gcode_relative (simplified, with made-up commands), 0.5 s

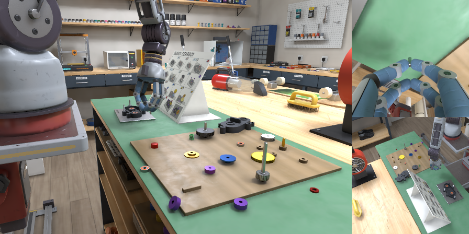R 544 241 87, -20 -17 -96, 64 -77 0, 1, tips 18 -9 147, 18 8 147, -18 6 146, -18 -6 145. Base. Camera 288 -566 289, 39 88 -27, 91 -41 0

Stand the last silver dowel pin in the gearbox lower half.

G91 G1 X-32.0 Y131.4 Z-8.1 A0.4 B0.3 C-0.4 S0.0
